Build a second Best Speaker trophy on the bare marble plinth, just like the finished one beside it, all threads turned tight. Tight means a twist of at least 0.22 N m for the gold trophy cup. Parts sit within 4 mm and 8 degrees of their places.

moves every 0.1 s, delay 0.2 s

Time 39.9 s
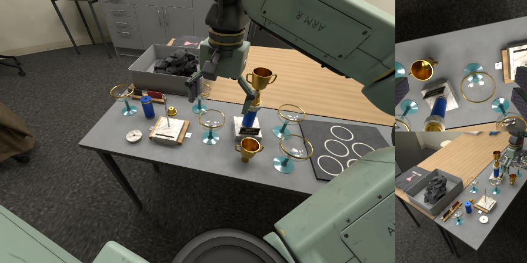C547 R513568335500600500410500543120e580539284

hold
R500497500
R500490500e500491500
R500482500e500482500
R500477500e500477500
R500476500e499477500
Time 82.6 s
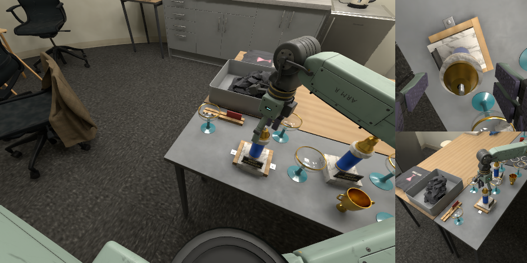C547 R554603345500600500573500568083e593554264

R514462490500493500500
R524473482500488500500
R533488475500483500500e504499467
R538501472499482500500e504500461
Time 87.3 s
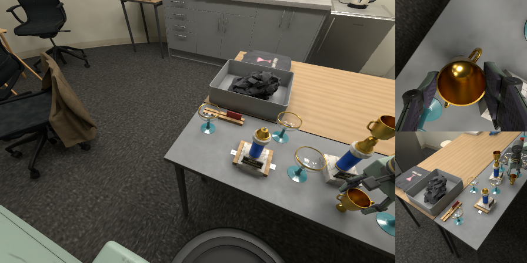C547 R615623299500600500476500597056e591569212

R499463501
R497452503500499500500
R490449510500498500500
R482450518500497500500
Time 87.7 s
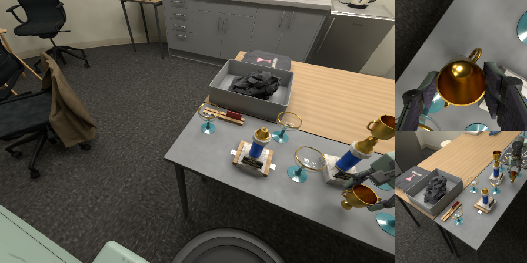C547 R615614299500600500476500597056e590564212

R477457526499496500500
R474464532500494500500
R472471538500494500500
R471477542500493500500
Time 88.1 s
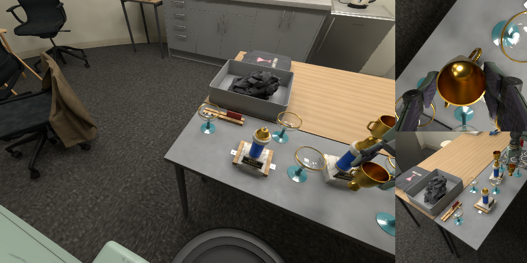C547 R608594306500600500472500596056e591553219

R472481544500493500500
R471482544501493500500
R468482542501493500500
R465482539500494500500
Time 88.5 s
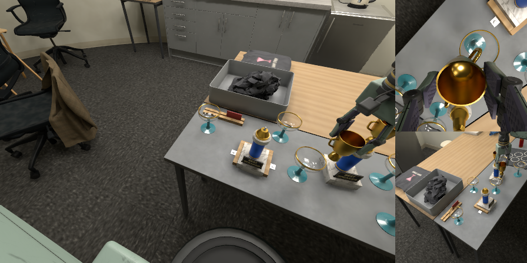C547 R596583323500600499463501593055e592546236

R460482534500493500500
R456482528501493500500
R452485519501493500500e490486524
R450489511500493501500e490487519
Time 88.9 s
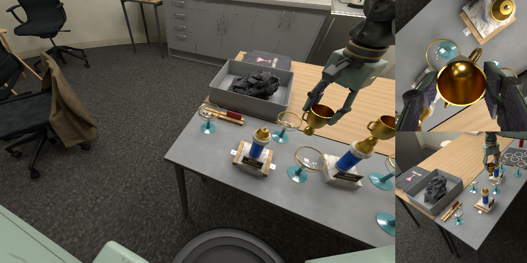C547 R581575340500600499453501589055e590540254

R455498504500494501500
R464506500500495501500
R477510497
R487509498500499500500
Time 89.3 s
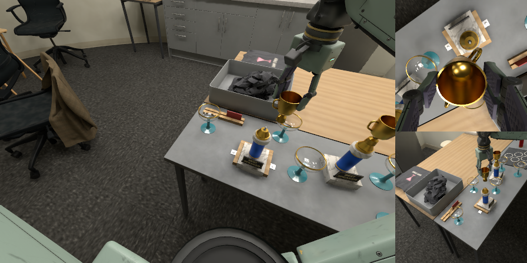C547 R561571345500600500445500584055e586535263

R494506499500499500500
hold
hold
hold
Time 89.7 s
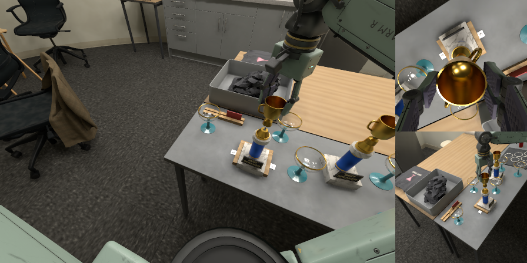C547 R553574345500600500442500582055e586536264

R501504500
R501508500
R501510500
R500508500
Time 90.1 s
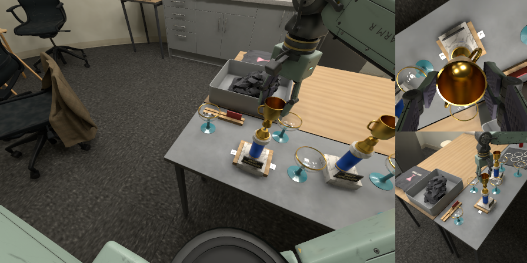C547 R554576345500600500442500582055e587536264

R500507500
R500506500
R500504500
R500502500
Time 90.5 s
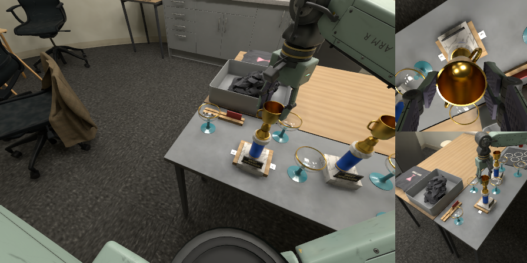C547 R554579345500600500442500582056e587538264

hold
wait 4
R500502501500508500500
R500502501500518500500
R500501501500534500500e499498498
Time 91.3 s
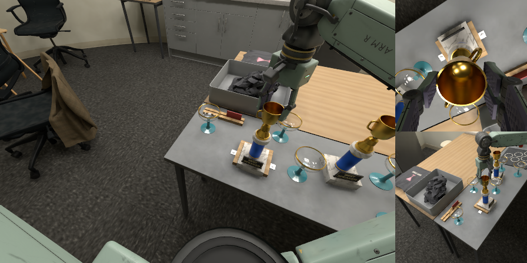C547 R554579345500600500442500582056e588539263

R500501501500548500500e500499499
R500501501500557500500e501501500
R500501501500558500500e501502500
R501501501500556500500e500500499
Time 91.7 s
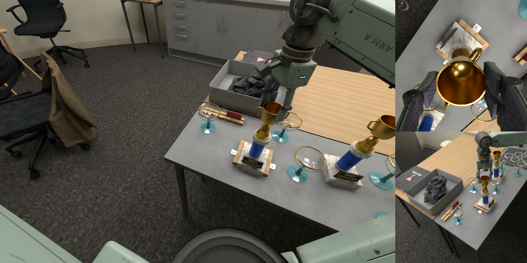C547 R554579345500600500484500599056e587537263

R501501500500556500500e501502500
R501501500500557500500e501501499
R501501500500556500500e501501499
R501501500500557500500e499497498
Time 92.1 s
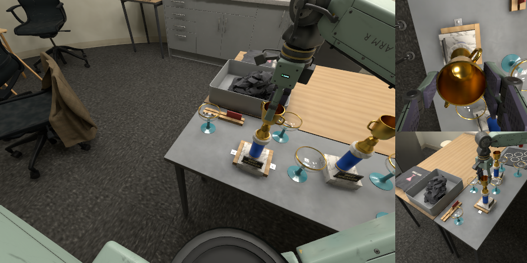C547 R554579345500600500563500577056e587537263

R500501500500558500500e499498498
R500501499500556500500e501501499
R501501499500556500500e500500499
R500501499500555500500e501502500
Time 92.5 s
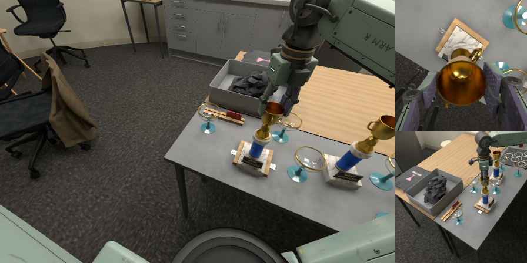C547 R554579345500600500600500505056e587537263

R500501499500556500500e500501500
R500501499500557500500e501501500
R500501499500558500500e501502501
R500501499500556500500e500500500
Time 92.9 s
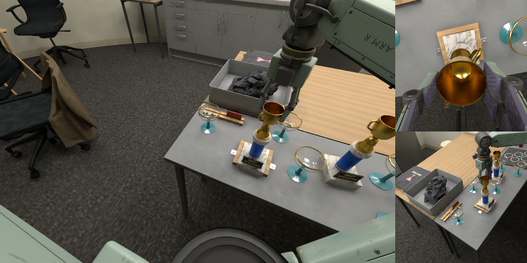C547 R554579345500600500572500431055e587537263

R500501500500556500500e500502501
R499501500500557500500e498496499
R499501499500557500500e498495498
R499501499500555500500e498494497
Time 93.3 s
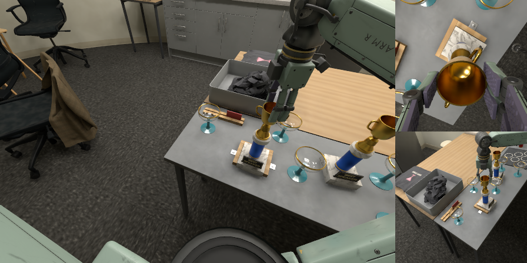C547 R554579345500600500497500400055e587537263

R499501500500551500500
R499501500500534500500
R499501500500513500500
hold
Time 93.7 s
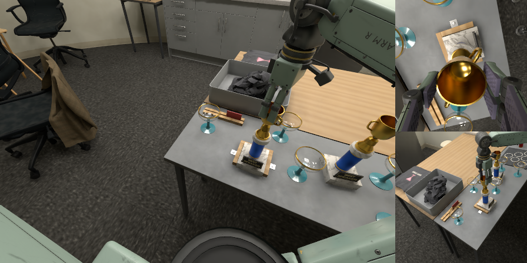C547 R554580345500600500425500433056e585534262

hold
R499501500500499500513
hold
hold
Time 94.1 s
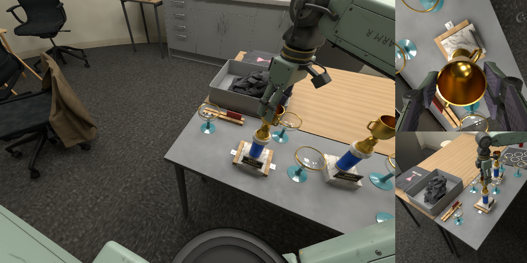C547 R554580345500600500418500443055e585532261

R500500500500500500500
hold
hold
R500498500500498500500
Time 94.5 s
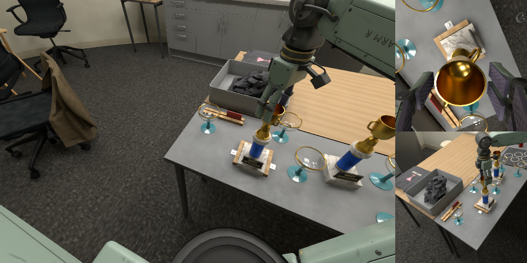C547 R554580345500600500418500442069e585532261

R500490500500492500500
R500482500500483500500
R500486500500467500500e504511508
R500495501500452500500e509521511
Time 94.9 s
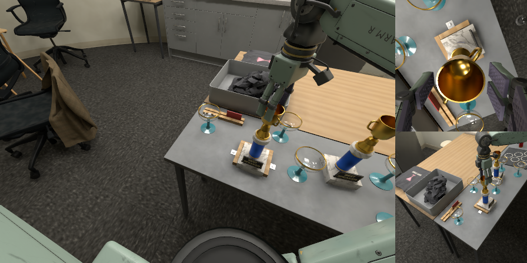C547 R554577345500600500423500436069e585532261

R500501501500446500500e509523512
R500500500500445500500
R500500499500444500500
R500500500500445500500e502507504
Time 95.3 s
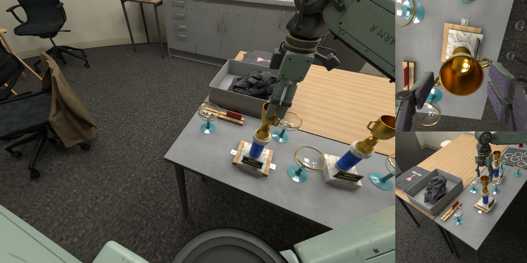C547 R554574345500600500481500402069e587539265

R500501501500446499500e500502502
R500500500500445499500e500500500
R499500500500444500500e500498499
R500500500500445500500e500499499
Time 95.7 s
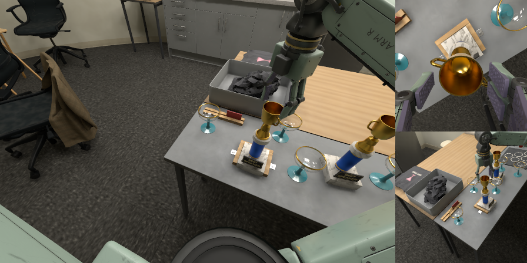C547 R554574345500600500559500419069e589543267

R500500500500445500500e500500500
R500500500500444500500e501503500
R500500500500445500500e499498499
R500500500500445500500e500501501
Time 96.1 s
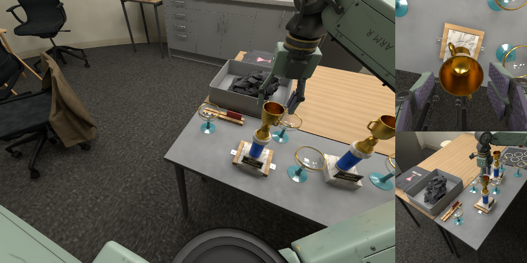C547 R554574345500600500599500487069e589544267

R500500500500444500500e500499500
R500500500500444500500e500500500
R500500499500445500500e499498499
R500500500500443500500e501503501
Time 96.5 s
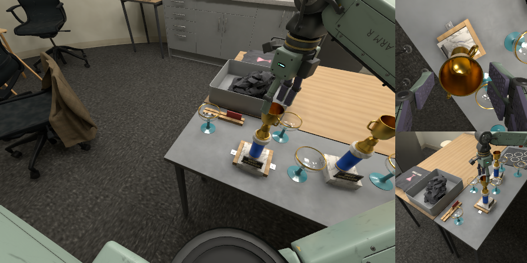C547 R554575345500600500578500563069e589544267

R500500500500445500500e500500501
R500500500500444500500e499497499
R500500500500444500500e500500500
R500500500500445500500e500501501
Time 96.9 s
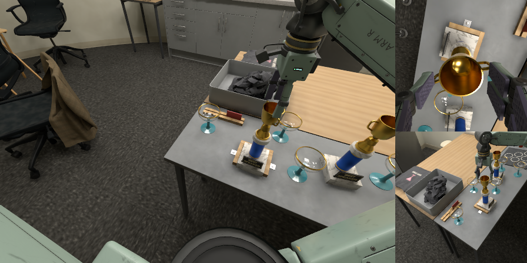C547 R554574345500600500506500600069e589544267

R500500500500444500500e501503501
R500500500500445500500e500500500
R500500500500445500500e500501501
R500500500500444500500e499497499
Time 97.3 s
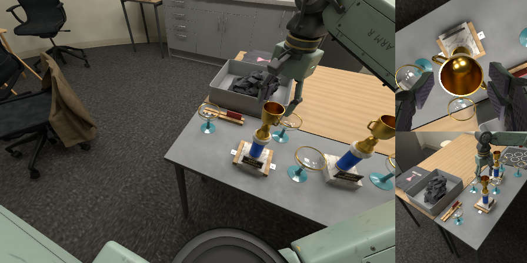C547 R554574345499600500432500573069e589544267

R500500500500444500500e501502501
R500501500500446500500
R500510500500459500500
R500518501500474500500e504511499
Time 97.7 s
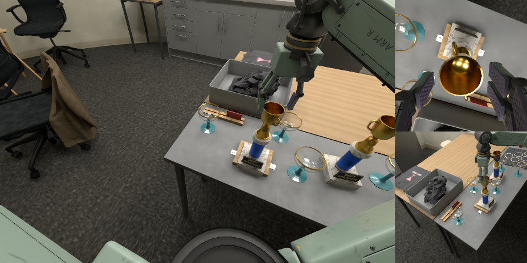C547 R554575345500600500400500501069e589544267

R500514500500488500500e502503496
R500505500500496500500e500498497
R500500500e500499499
hold
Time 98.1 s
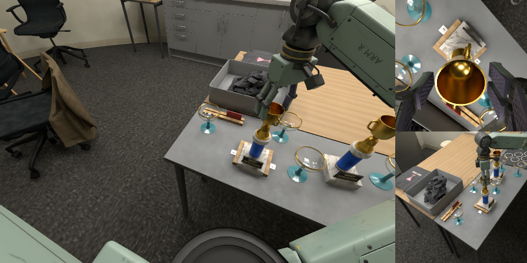C547 R554580345499600500405499468069e591549268

R500500500500500500460
R500500500500500500460
R500500500500500500460
R500500500500500500460
R500500500500500500460
